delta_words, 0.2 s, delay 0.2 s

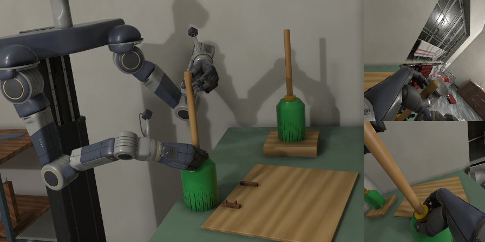R -14 522 1394, 45 50 74, 86 -2 -52, 30, tips 17 16 124, 15 78 125, 6 44 74, -10 40 66, -21 39 60. L -7 304 1401, -64 35 -69, -73 0 68, 29, tips 15 -25 125, 24 -69 126, 6 -69 125, -10 -40 66, -21 -39 59. Base. Camera 1491, -3 28 96, 99 11 0

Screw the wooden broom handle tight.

R left 1 down 17 away 1 tipnear 1 tipleft 2 open 3t485500499i496505500m500500500r500499500l500500500 L left 3 near 1 ccw 31 close 1t500500500i499500500r500500501l500500501 B500500500
